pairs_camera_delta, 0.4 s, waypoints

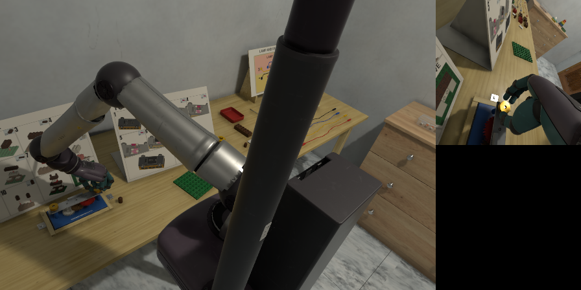R -410 144 1007, -14 78 61, 90 -16 41, 23, tips 16 31 122, 23 69 124, 6 69 124, -10 40 64, -21 39 58. Base. Camera 1621, 14 -78 -61

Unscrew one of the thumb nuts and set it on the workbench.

position x=+1 y=-3 z=+1 rotation rx=-7.5 ry=+41.4 rz=+32.2 grip=+17 thumb thumb_x=-1 thumb_y=-12 thumb_z=+2 index index_x=+0 index_y=+5 index_z=+1 middle middle_x=+0 middle_y=+5 middle_z=+2 ring ring_x=+0 ring_y=+0 ring_z=+3 little little_x=+0 little_y=+0 little_z=+3 | base forward=+0 left=+0 turn_left=+0.0
